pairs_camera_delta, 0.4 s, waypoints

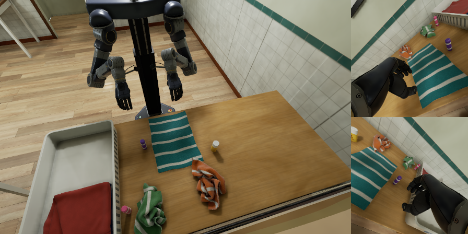R -269 -73 917, 3 67 75, 25 72 -65, 40, tips 15 19 124, 21 74 125, 4 74 125, -13 74 121, -27 76 109. L -18 -126 954, 3 66 75, -25 -72 65, 40, tips 15 -19 124, 21 -74 125, 4 -74 125, -12 -75 121, -28 -77 109. Base. Camera 1733, -1 -59 -80

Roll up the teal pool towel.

R: position x=+0 y=+1 z=+0 rotation rx=+0.1 ry=+0.1 rz=-0.1 grip=+1 thumb thumb_x=+0 thumb_y=+0 thumb_z=+0 index index_x=-1 index_y=+0 index_z=-1 middle middle_x=+0 middle_y=+1 middle_z=+0 little little_x=+0 little_y=+0 little_z=+0 | L: position x=+0 y=+1 z=+0 rotation rx=+0.1 ry=+0.1 rz=-0.1 grip=+1 thumb thumb_x=+0 thumb_y=+0 thumb_z=+0 index index_x=+0 index_y=+0 index_z=+0 middle middle_x=-1 middle_y=+0 middle_z=-1 ring ring_x=+0 ring_y=+0 ring_z=+1 little little_x=+0 little_y=+0 little_z=+0 | base forward=-30 left=+52 turn_left=-0.1
